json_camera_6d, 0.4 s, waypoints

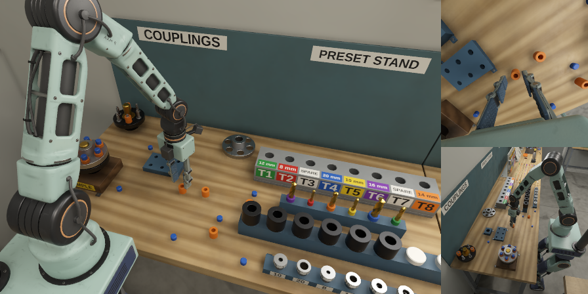R -130 105 1004, 0 75 66, 82 37 -43, 42. Base. Camera 797, -1 -75 -66
{"arm": {"position": [-0.130, 0.105, 1.004], "rotation": [0.572, -0.542, 0.616, 0.821, 0.373, -0.433], "gripper": 0.042}, "base": [0.000, 0.000, 0.000]}

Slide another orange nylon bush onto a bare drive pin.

{"arm": {"position": [-0.129, 0.128, 1.021], "rotation": [0.571, -0.541, 0.617, 0.821, 0.370, -0.435], "gripper": 0.042}, "base": [0.000, 0.000, 0.000]}
